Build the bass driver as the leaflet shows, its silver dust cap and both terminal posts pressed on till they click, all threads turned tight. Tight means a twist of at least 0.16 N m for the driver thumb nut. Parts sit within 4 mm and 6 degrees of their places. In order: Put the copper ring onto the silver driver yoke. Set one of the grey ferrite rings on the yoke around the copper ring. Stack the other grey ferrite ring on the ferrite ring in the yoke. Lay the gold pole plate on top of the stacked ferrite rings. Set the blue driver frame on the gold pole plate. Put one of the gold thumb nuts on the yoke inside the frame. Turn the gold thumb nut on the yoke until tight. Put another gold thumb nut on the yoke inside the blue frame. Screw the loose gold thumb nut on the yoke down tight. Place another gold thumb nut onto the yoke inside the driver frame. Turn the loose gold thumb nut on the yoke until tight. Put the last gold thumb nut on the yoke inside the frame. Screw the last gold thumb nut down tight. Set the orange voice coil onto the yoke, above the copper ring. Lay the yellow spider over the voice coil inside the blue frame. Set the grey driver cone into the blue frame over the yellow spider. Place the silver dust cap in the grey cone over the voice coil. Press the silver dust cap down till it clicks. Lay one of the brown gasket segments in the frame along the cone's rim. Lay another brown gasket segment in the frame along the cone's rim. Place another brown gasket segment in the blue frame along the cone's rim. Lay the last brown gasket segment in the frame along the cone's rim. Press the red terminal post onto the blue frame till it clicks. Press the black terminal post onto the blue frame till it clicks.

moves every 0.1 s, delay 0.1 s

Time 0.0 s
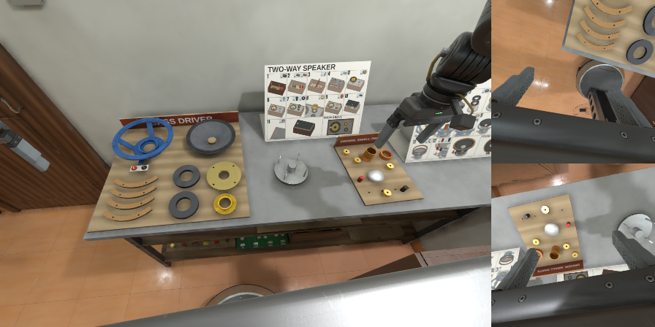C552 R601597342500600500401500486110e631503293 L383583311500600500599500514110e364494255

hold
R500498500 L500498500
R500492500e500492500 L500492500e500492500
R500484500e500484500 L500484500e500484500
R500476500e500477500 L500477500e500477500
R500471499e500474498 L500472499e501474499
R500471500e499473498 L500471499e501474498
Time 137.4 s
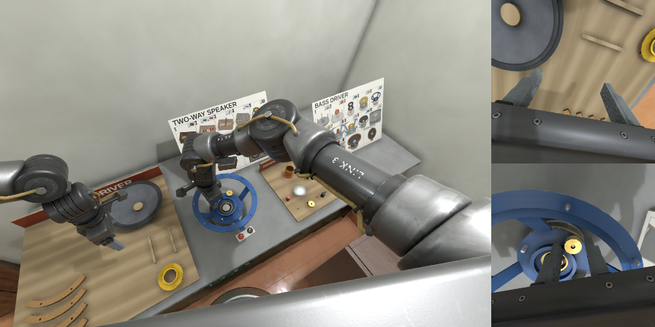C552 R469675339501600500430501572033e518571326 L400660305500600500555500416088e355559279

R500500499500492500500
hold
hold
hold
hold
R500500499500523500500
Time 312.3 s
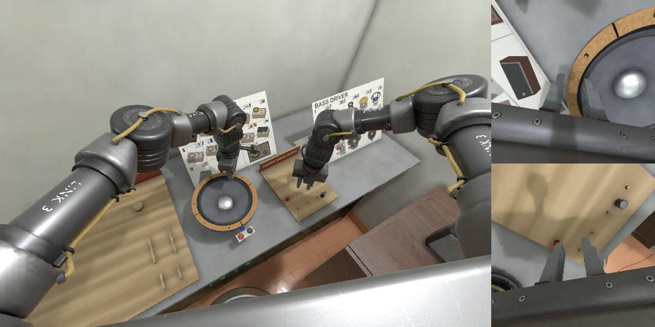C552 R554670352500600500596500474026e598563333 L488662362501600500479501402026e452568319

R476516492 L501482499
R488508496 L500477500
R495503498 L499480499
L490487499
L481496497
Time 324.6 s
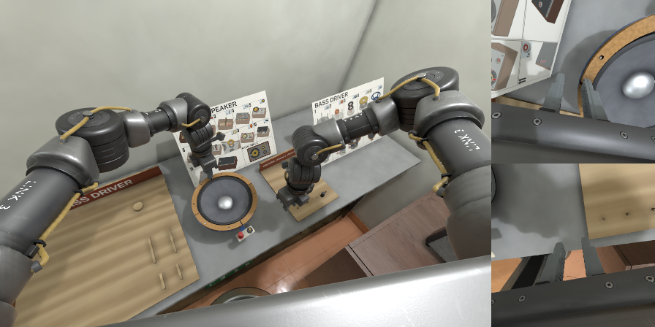C552 R541666331499600500585501552026e591561336 L465661363500600500555500416026e429570320

R549515528500501500500e540511482
R550515529500502500500e538511481
R550515528
R547514528
R543513524
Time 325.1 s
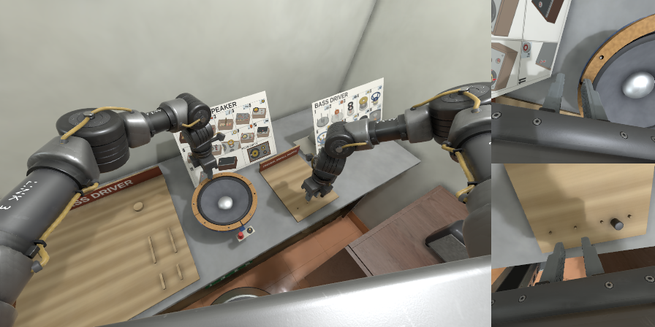C552 R565673345500600499586501551026e609564328 L465661363500600500555500416026e429570320

R532510519501501500500
R523507514e512509491
R512503508
hold
R500500501
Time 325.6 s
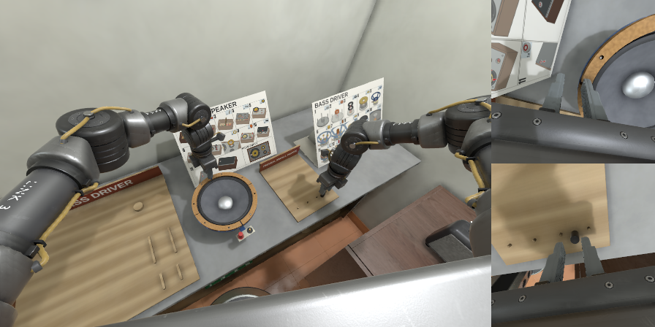C552 R580677353499600500587500550026e615567324 L465661363500600500555500416026e429570320

hold
hold
hold
R500508501
R500516501
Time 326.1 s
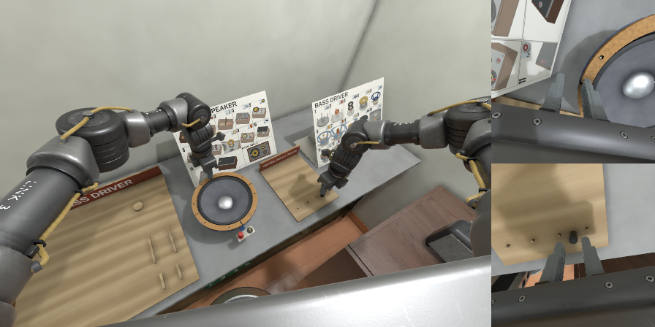C552 R580677353500600500587500550026e615567324 L465661363500600500555500416026e429570320

R500521500
R499518501
R500511500
R500505501500500500474
R500502500
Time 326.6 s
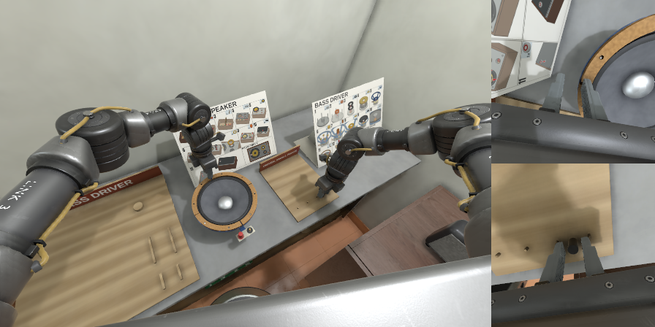C552 R580685353500600500587500550026e613572324 L465661363500600500555500416026e429570320

R499502501
hold
hold
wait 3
R499492500
R497482498
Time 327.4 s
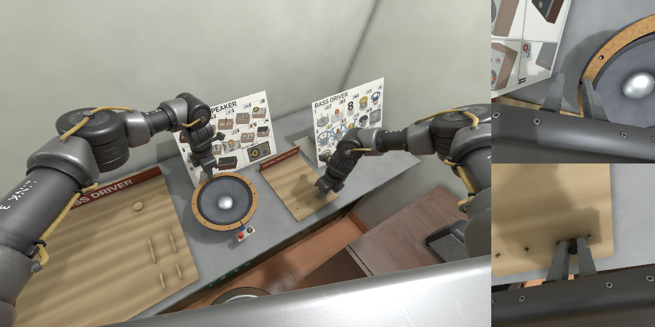C552 R580685353500600500587500550014e613572324 L465661363500600500555500416026e429570320

R488470492
R478467485
R466474477500499500500
R458483471
R453490468499498499500
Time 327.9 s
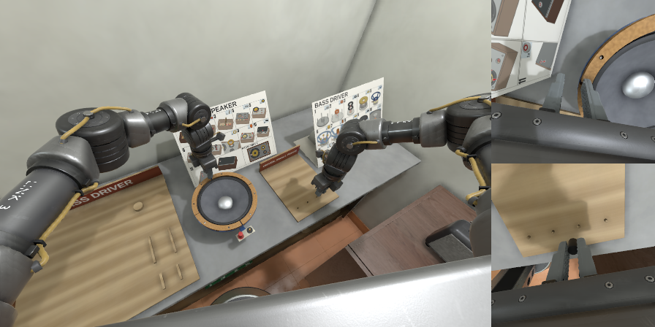C552 R571673347500600501586500550014e615565324 L465661363500600500555500416026e429570320

R452491468e471501516
R452492468499499500500e467500517
R453492468
R453492467500499500500
R453492468500498500500
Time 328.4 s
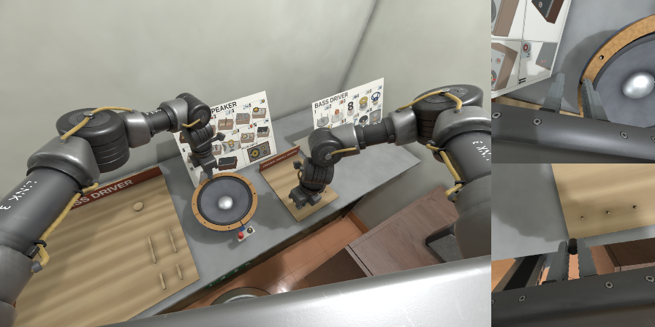C552 R548668331500600500586500552014e601566332 L465661363500600500555500416026e429570320

R453492468
R453492468
R452492468499499500500
R453492468
R455492469499499500500e442501504
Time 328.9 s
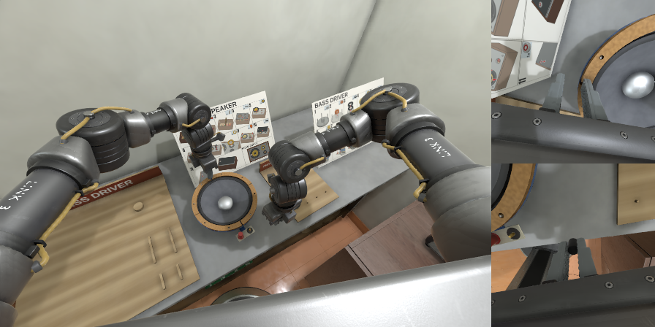C552 R525664315500600500584500554014e577569338 L465661363500600500555500416026e429570320

R459493471500499501500e442492502
R468494478e449488499
R478496486500499500500e465489499
R489498493
hold
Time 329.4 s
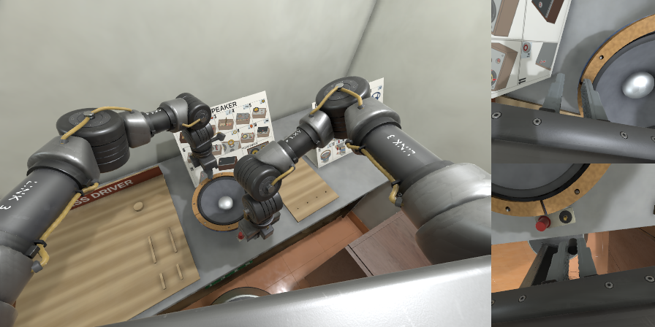C552 R509662304500600500584500555014e553567339 L465661363500600500555500416026e429570320

R500500500
hold
hold
R497501505498500499500
R494501510496500499500
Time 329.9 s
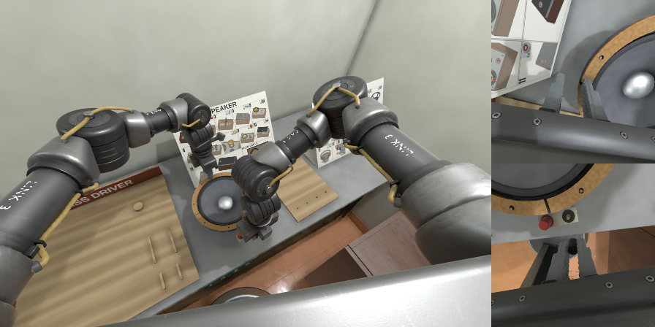C552 R509661304500600500584500555014e551566339 L465661363500600500555500416026e429570320

R490501516494500498500
R488500518493500498500
R489500517494500498500
R492500513495500499500
R496502507
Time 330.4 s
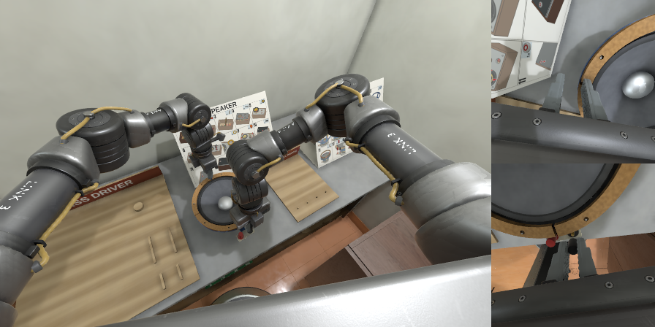C552 R504662311503599490584503555014e552565339 L465661363500600500555500416026e429570320

R499503503
R500504500
R500504500
R500505500
R500505501
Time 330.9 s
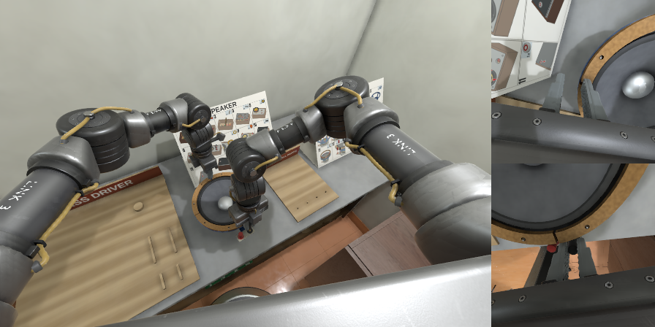C552 R503663312503599489584504555014e552566339 L465661363500600500555500416026e429570320

R500508501
R500510501
R500508500
hold
hold
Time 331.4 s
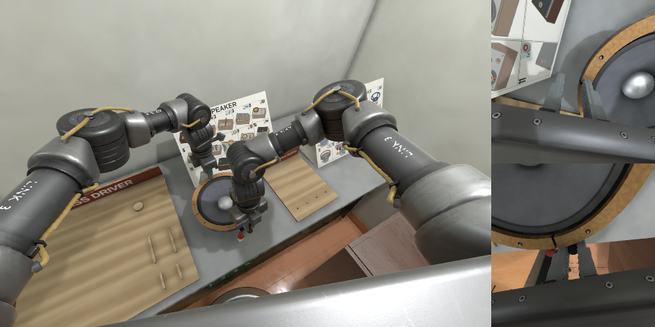C552 R503666312503599489584504555014e551568339 L465661363500600500555500416026e429570320

R500499500
R501493499501500500500
R504490494502500501500
R507492489504500501500
R510495486505500502500
R510497486506500502500
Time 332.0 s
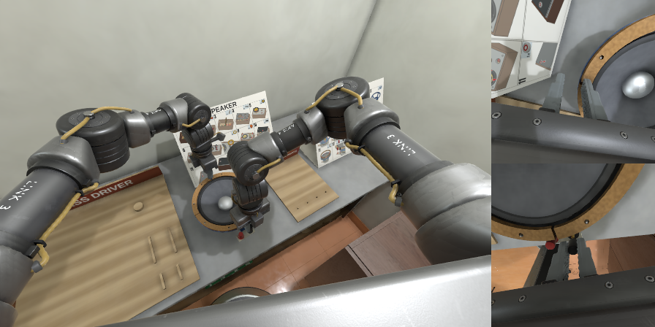C552 R505663310502600491584503555014e552566339 L465661363500600500555500416026e429570320

R509497487505500502500
R507498489504500501500
R504499493
R502500497501500500500
hold
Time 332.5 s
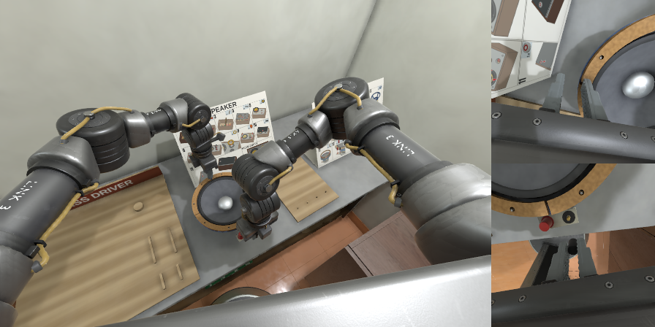C552 R508661304500600499584501555014e552567339 L465661363500600500555500416026e429570320

R500500501
hold
R498500503
R495500508498500499500
R492500513495500498500
R489501518493500498500
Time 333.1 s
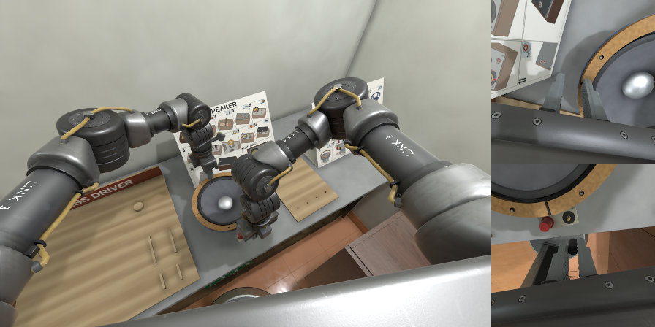C552 R508662305500600499584501555014e552567339 L465661363500600500555500416026e429570320

R489501518493500498500
R491500514495500498500
R494501509497500499500
R497503504
R499504502
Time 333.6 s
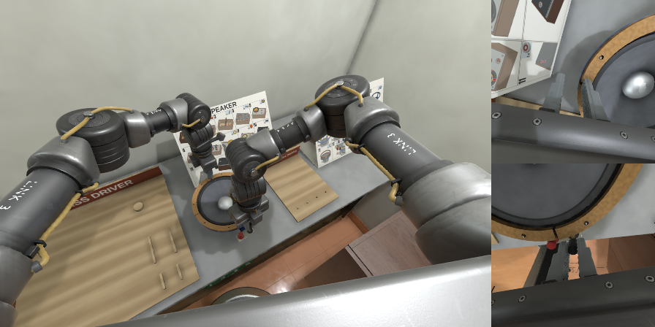C552 R504662312504599489584503555014e551566339 L465661363500600500555500416026e429570320

R500504501
R500504501
R500504500e499500500
R500506500e499500500
R500509500
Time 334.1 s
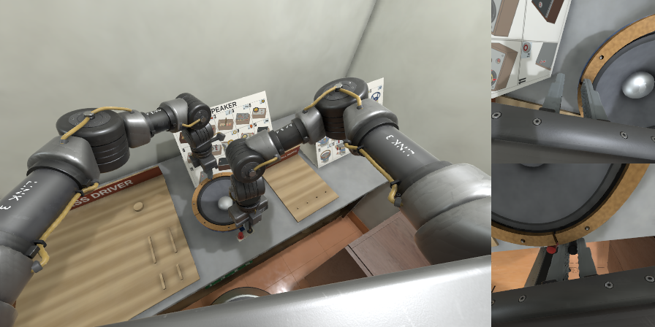C552 R503664312503599489584503555014e551567339 L465661363500600500555500416026e429570320

R500510501
hold
hold
R501498500
R501493499
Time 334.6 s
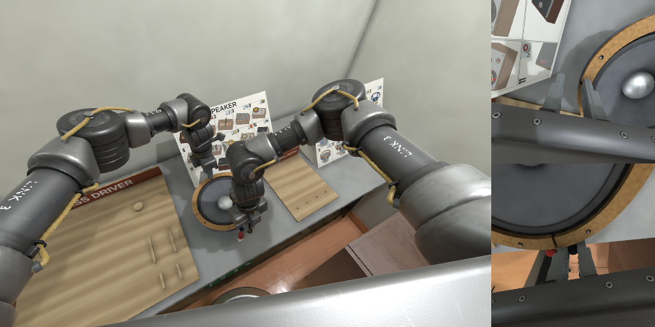C552 R503666313503599489584503555014e551568339 L465661363500600500555500416026e429570320

R504490495502500501500
R507492489504500501500
R510495486506500502500
R510497485506500502500
R509497487505500502500
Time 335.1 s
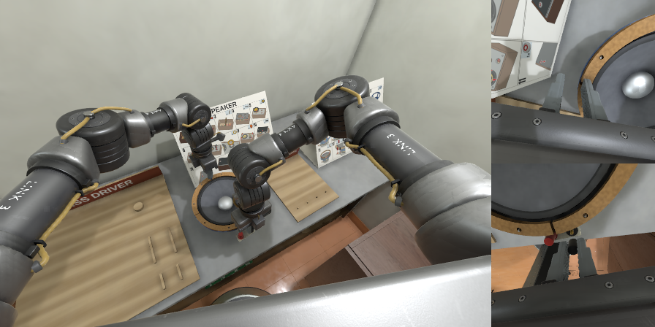C552 R506662309502600494584502555014e552566339 L465661363500600500555500416026e429570320

R507498489504500501500
R504499493
hold
hold
hold
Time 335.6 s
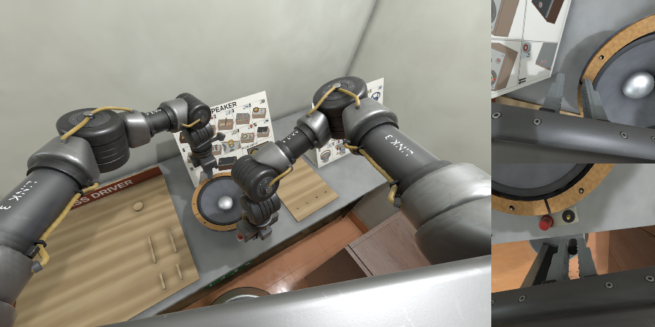C552 R509661304500600500584500555014e551566339 L465661363500600500555500416026e429570320

hold
hold
R501501501
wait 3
R497500505499500500500
R493500510497500500500
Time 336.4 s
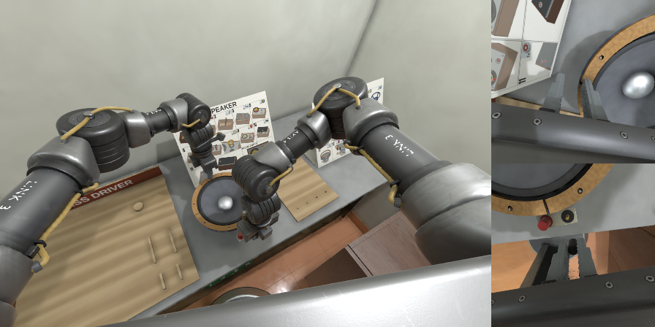C552 R509662304500600500584500555014e551567339 L465661363500600500555500416026e429570320

R489500516496500499500
R488501518495500499500
R489501516496500499500
R492501512497500500500
R496501507498500500500
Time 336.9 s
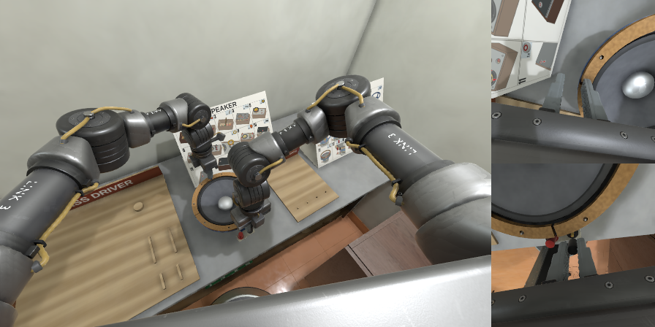C552 R504662311502600493584503555014e552566339 L465661363500600500555500416026e429570320

R499502503
R500504501
R500504501
R499504501
R500503500
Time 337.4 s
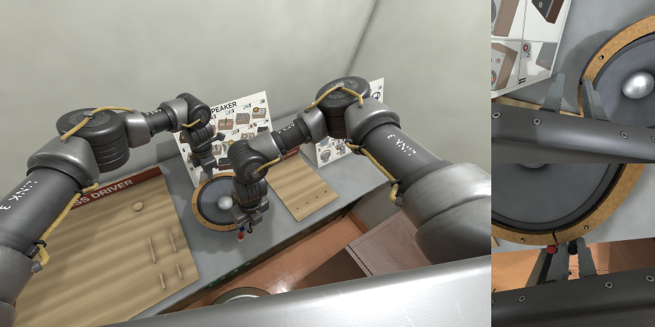C552 R503663312501600492584503555014e552566339 L465661363500600500555500416026e429570320

R500502500
R500501501
R499501500
hold
R500501499
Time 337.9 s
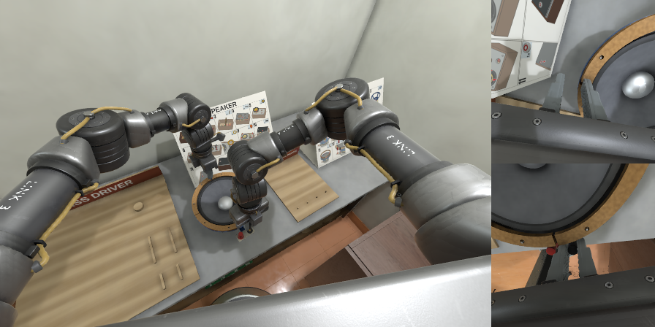C552 R503664312501600492584503554014e552567339 L465661363500600500555500416026e429570320

hold
R501501501
hold
hold
R500501500
R500505500
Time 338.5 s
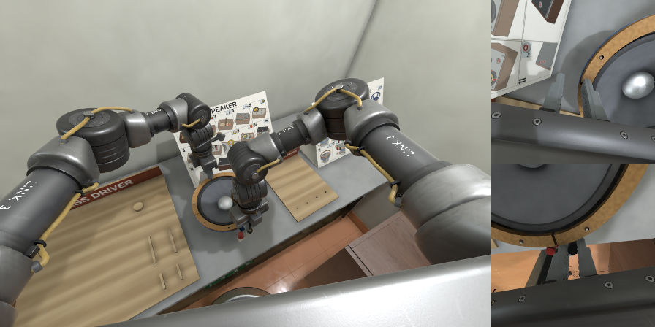C552 R503664312501600492584503555014e552567339 L465661363500600500555500416026e429570320

R500508500
R500507501
hold
hold
R500507501
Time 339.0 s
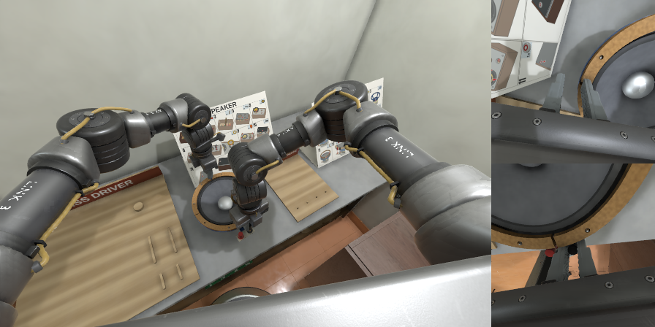C552 R503666313501600492584503555014e552568339 L465661363500600500555500416026e429570320

R500511501
R500513501
R501515500
R501514499
hold
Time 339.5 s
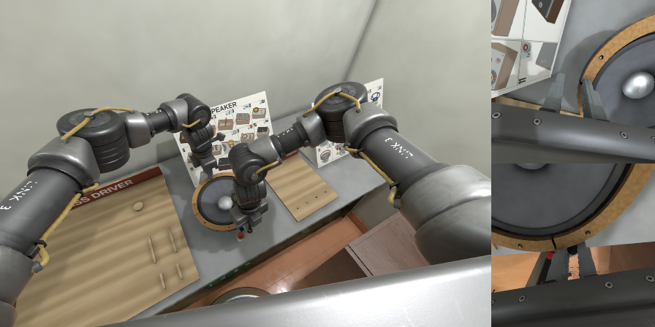C552 R503666313501600492583504555014e552569339 L465661363500600500555500416026e429570321

hold
hold
R501509499
R501505499
R501502499
R501499499
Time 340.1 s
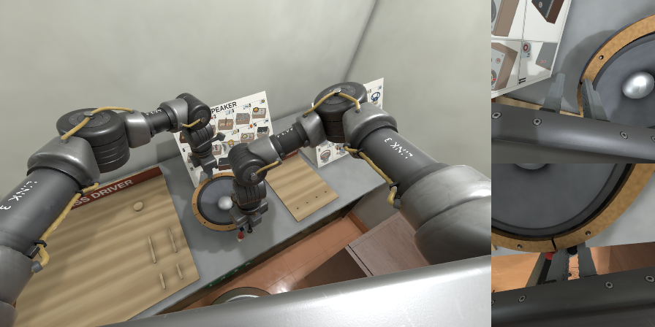C552 R503666313501600492584503555014e552569339 L465661363500600500555500416026e429570320

R501498499
hold
hold
hold
hold
hold
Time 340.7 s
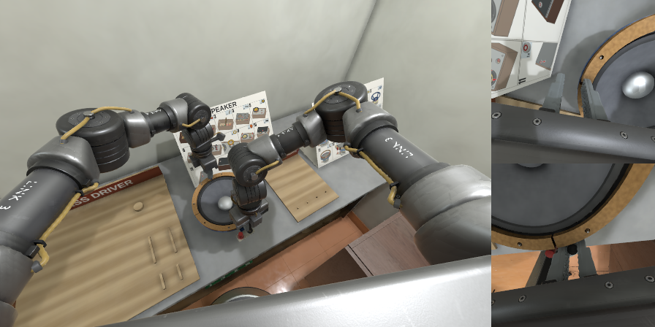C552 R503666312501600492584503555014e552569338 L465661363500600500555500416026e429570320

R500497500
R500495500
R500497501
R500503501
R500507500
R500507500500500500510
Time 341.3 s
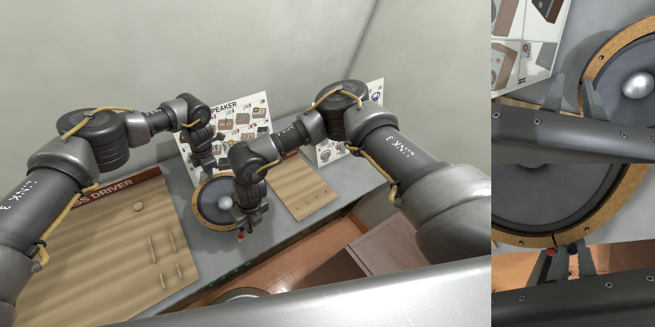C552 R503665312501600492584503555014e552568339 L465661363500600500555500416026e429570320

R500505500500500500508
R500502501
hold
R500499501
R500495500
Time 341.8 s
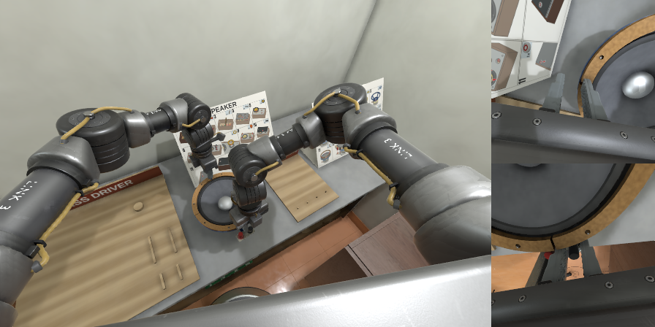C552 R503667312501600492584503555022e552570338 L465661363500600500555500416026e429570320

R500490500501500500500
R501491499503500500500e498490502
R501494498506500501500e495492501
R501498497506500501500
R500499498505500501500
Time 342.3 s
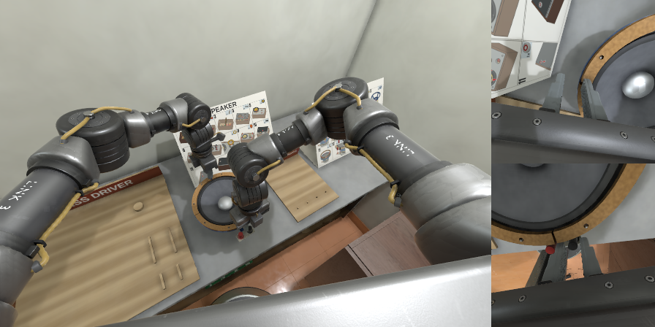C552 R504664312501600496584502555022e551566339 L465661363500600500555500416026e429570320

R500500499
hold
hold
R500500501500500500479
hold
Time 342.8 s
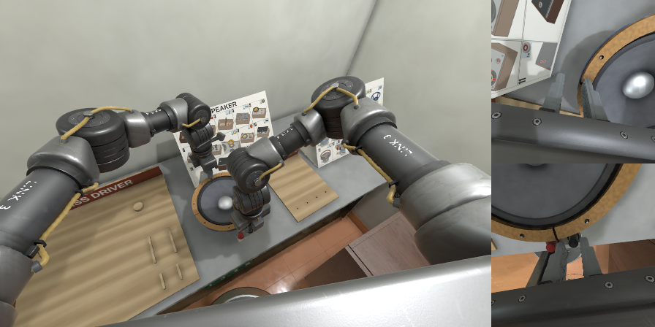C552 R504663311500600500584500555022e550566339 L465661363500600500555500416026e429570320

hold
hold
R500501500
R500504500
R500507500
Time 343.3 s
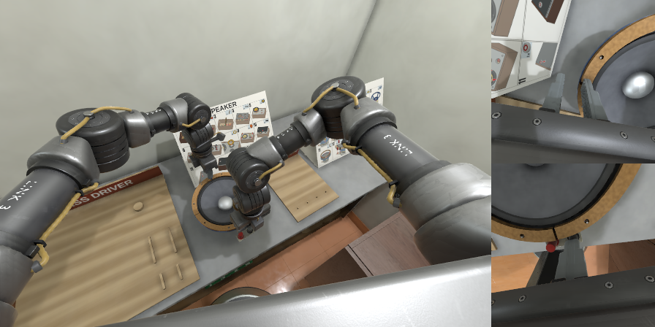C552 R504663311500600500584500555000e550566339 L465661363500600500555500416026e429570320

R500510501
R500510501
R501514501
R501517501
hold
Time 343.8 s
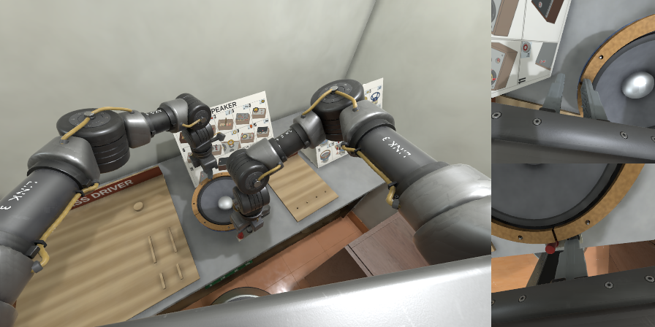C552 R504665312500600501584500555000e550568339 L465661363500600500555500416026e429570321

hold
hold
R500511501
R500505501
R501501501
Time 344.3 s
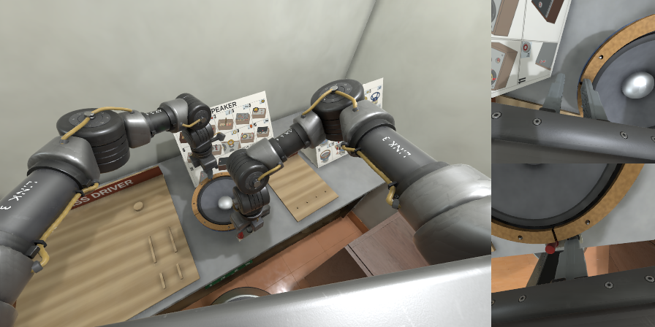C552 R504665312500600501584500555000e550568339 L465661363500600500555500416026e429570321

R500497501500500500521
R500496501
hold
hold
hold
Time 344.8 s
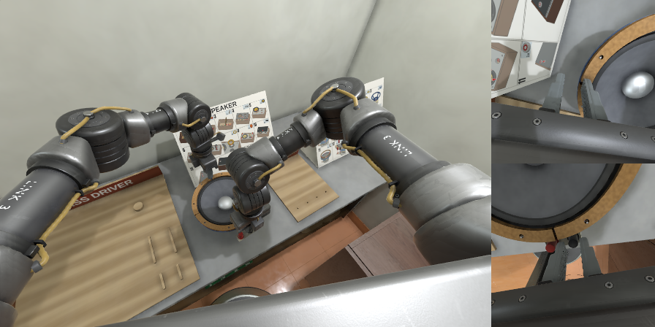C552 R504663311500600501584500555021e550567339 L465661363500600500555500416026e429570320

R500500502498500500500
R499501502496500500500
R499502504494500499500
R498504503493500499500
R499506503495500499500
R499509501
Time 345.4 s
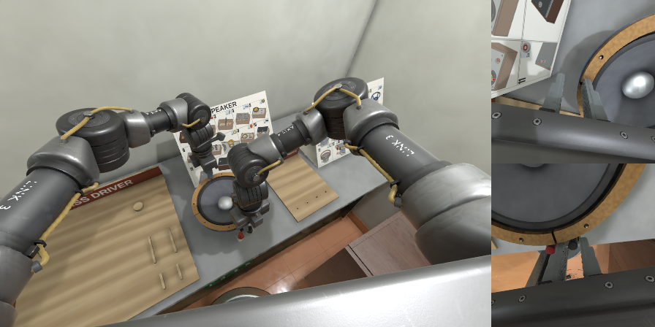C552 R504664312501600494584502555021e552567339 L465661363500600500555500416026e429570320

R500507500
hold
hold
R500501501500500500479
hold
